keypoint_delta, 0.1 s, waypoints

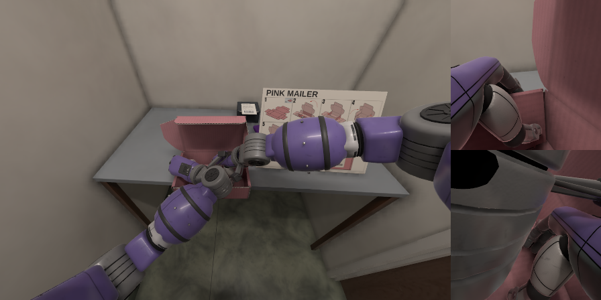R -9 459 336, -1 100 1, -75 -1 66, 62, tips 14 6 123, 21 84 125, 4 83 125, -13 85 122. L -162 434 382, -25 71 66, 92 39 -7, 17, tips 17 -23 124, 19 -57 124, 4 -53 124, -13 -53 122. Base. Head 4 44. Camera 475, 0 69 72, 100 0 0

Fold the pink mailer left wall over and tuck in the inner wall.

R503519499489498507513500487t501505501i500499500m500500501r500500500 L501502503483495501515508499t501468488i499531487m501520492r500506500 B500500500
